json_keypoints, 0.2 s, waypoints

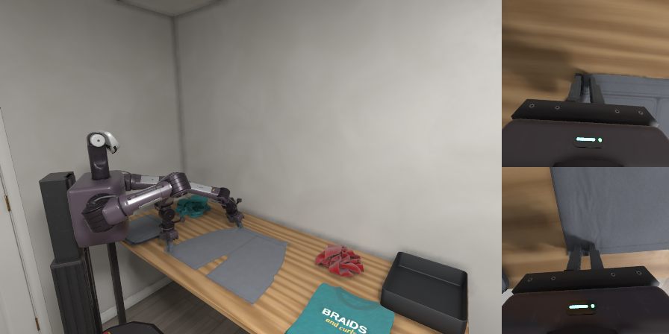R 317 50 15, 0 0 -100, 49 -87 0, 15. L 753 173 18, 41 23 -88, 49 -87 0, 16. Base. Camera 280 -1271 779, 35 91 -24, 93 -36 0
{"right": {"points": [316.7, 50.3, 135.0, 308.1, 65.5, 15.0, 325.2, 34.8, 15.0]}, "left": {"points": [703.6, 144.5, 123.9, 762.1, 157.0, 18.3, 744.6, 188.1, 18.3]}, "base": [0.0, 0.0, 0.000]}

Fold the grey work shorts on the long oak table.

{"right": {"points": [318.9, 48.0, 132.4, 311.4, 60.9, 12.4, 326.0, 34.5, 12.5]}, "left": {"points": [704.8, 142.1, 121.1, 761.8, 156.6, 15.4, 747.5, 182.7, 15.4]}, "base": [0.1, -0.3, 0.000]}
